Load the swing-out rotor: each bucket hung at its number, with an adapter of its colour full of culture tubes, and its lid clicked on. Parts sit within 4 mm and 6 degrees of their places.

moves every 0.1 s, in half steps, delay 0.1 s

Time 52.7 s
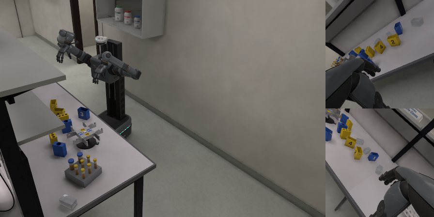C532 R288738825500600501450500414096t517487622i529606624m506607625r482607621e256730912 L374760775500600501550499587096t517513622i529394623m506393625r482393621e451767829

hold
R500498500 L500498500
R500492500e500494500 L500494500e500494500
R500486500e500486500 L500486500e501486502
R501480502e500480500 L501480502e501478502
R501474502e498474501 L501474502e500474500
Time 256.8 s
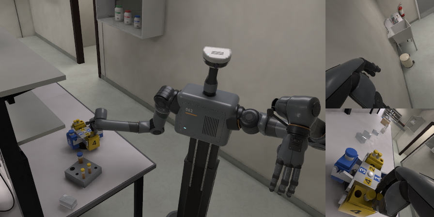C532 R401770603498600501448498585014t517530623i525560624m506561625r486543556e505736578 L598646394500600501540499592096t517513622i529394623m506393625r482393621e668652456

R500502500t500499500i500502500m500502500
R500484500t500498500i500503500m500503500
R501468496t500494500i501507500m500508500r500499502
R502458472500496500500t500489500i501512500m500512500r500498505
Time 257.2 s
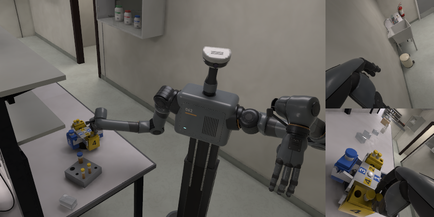C532 R401767602498600501448498585022t517527623i525564624m506565625r486543557e505736578 L597645394501600501540499592096t517513622i529394623m506393625r482393621e668652456

R505458442500490500500t500487500i501514500m500514500r500497506
R508468412502484499500t500492500m500509500r500498507e508506485
R511482392500480500500r500499505e511508480
R511492386499476498500r500500504e509510476
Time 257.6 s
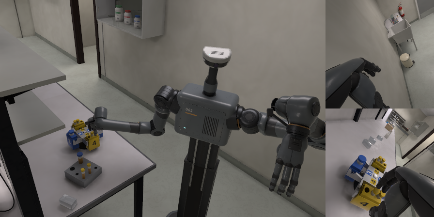C532 R403760581498600502437497577047t517515624i526578624m506578625r487540565e506737575 L598645394500600501540499592096t517513622i529394623m506393625r482393621e668652456

R510498384499474498500e506508479
R508498384500474500500e498494513
R508500384497472499500e484482543
R511506388497474499500e480490523
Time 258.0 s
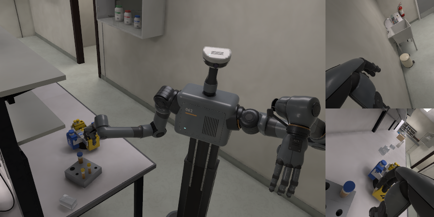C532 R405760558498600502424498565047t517515624i526578624m506579625r487540567e505737577 L598646394500600501540499592096t517513622i529394623m506393625r482393621e668652456

R512512390499476498500e484502488
R510520396499480498500e487508473
R508528410497484499500e489508472
R505530442498490501500e495506485
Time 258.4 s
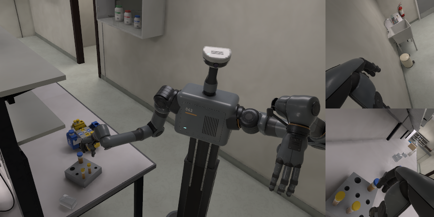C532 R408765534499600501414499551047t517515624i526578624m506579625r487540567e502738572 L598646394500600501540499592096t517513622i529394623m506393625r482393621e668652456

R502526472500494500500e495498504
R500516494e494496508
hold
hold
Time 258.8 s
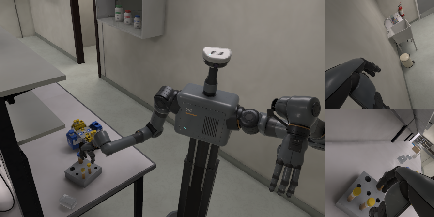C532 R408768533499600501413499550047t517515624i526578624m506579625r487540567e501737573 L598645394500600501540499592096t517513622i529394623m506393625r482393621e668652456

R500500500
hold
hold
R500514500498500501500t500506500i500495500m500494500
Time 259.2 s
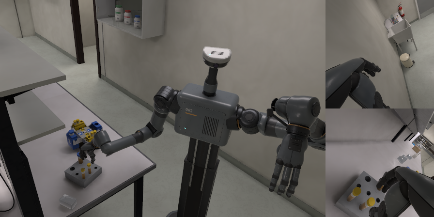C532 R408768532499600501413499550047t517515624i526578624m506579625r487540567e501737573 L598646394500600501540499592096t517513622i529394623m506393625r482393621e668652456

R500530500t500512500i499489500m500489500
R500538500t500512500i499489500m500488500
R499538498t500511500i499489500m500487500
R500532500t500509500i499491500m500494500
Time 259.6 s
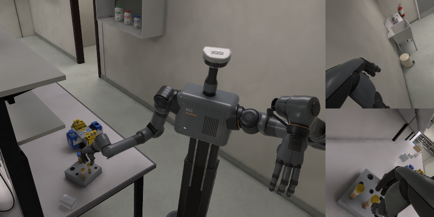C532 R408776532499600500413499550021t517528624i525566624m506565625r487540567e503738572 L598645394500600501540499592096t517513622i529394623m506393625r482393621e668652456

R500520500t500503500i500496500m500495500
R500510500t500499500i500501500
Rt501509497i500496499m500494498r500500499
Rt502519493i499491497m500491495r500500497
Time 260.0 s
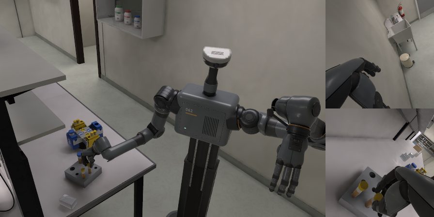C532 R408778532499600500413499550014t517531623i525562624m506561625r487540566e503738572 L598645394500600501540499592096t517513622i529394623m506393625r482393621e668652456

Rt501513496i500494498m500494497
Rr500500497
Rt501512496i500494498m500493497r500500497
R500496500t501513496r500500497
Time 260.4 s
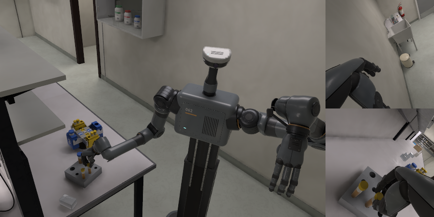C532 R408778532499600500413499550013t517532623i525562624m506561624r487540562e504738572 L598645394500600501540499592096t517513622i529394623m506393625r482393621e668652456

R500482500r500500497
R500464500t501514496i499493498r500500497
R500438500m500492497e487496504
R499412503t501515495r500501498e478494505
